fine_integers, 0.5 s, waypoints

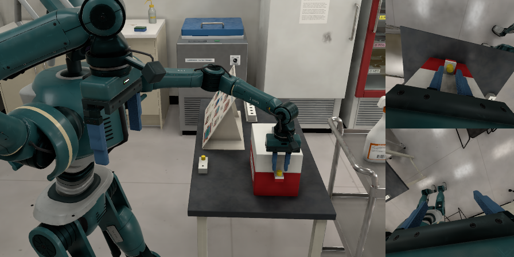R 345 -335 571, 0 0 -100, 0 -100 0, 110. L 569 320 146, -1 1 -100, -97 -24 1, 29. Base. Camera 645 -828 880, -29 84 -46, 95 31 -2
34480,-33489,57083,-31415,8,0,11000,56918,31963,14630,24739,-19330,-259,2915,0,0,0

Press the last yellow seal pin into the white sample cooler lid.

34483,-33484,57050,-31415,13,5,11000,54294,33131,23514,24745,-19318,-275,3555,-13,17,0
